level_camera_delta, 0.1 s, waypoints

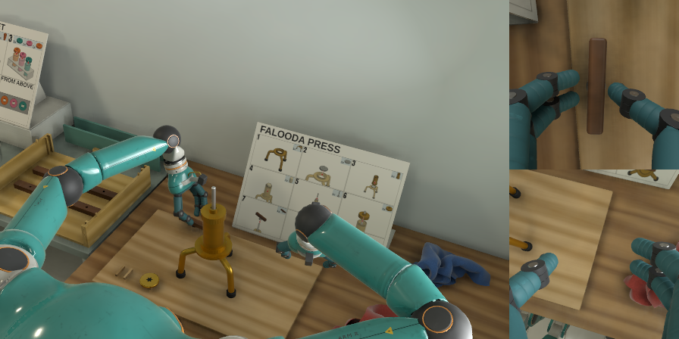R 154 945 970, 6 86 51, 99 0 -11, 70, tips 0 -44 146, 12 43 147, -12 43 147. L -117 1104 1277, 30 94 -18, -52 0 -86, 26, tips 0 22 145, 12 -22 146, -12 -22 146. Base. Camera 1160, 2 59 80, 100 -4 0

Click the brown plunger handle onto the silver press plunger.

R500500500501500499501t500499500i500500500m500500500 L500512499500498500493t500495498i500503499m500503499 B500500500
